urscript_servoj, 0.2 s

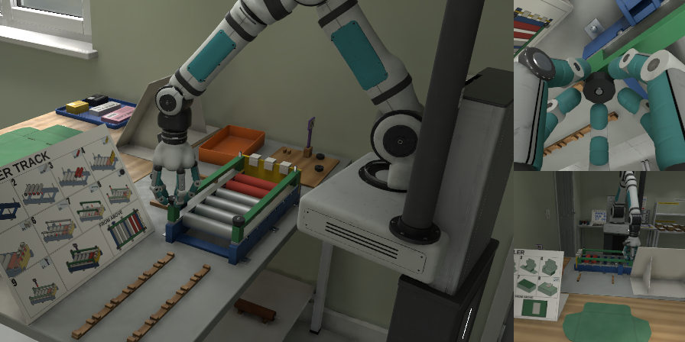R joints -20 31 109 1 40 -168, 533 175 121, -1 0 -100, -99 -13 1, 36, tips 0 -26 146, 25 -8 147, 15 21 147, -16 21 147, -25 -8 146. Torso joints 692. Base. Camera -289 1046 756, 51 -75 -42, -81 -58 7
servoj([-0.3498, 0.5431, 1.9093, 0.0114, 0.6914, -2.9302])
rq_move(197)
set_thumb([0.000, -0.026, 0.146])
set_index([0.025, -0.008, 0.147])
set_middle([0.015, 0.021, 0.147])
set_ring([-0.016, 0.021, 0.147])
set_little([-0.025, -0.008, 0.146])
set_torso([0.692])
set_base([0.000, 0.000, 0.0000])

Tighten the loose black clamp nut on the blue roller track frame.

servoj([-0.3501, 0.5440, 1.9095, 0.0111, 0.6900, -2.9254])
rq_move(198)
set_thumb([0.000, -0.025, 0.146])
set_middle([0.015, 0.021, 0.146])
set_ring([-0.015, 0.020, 0.146])
set_little([-0.025, -0.008, 0.147])
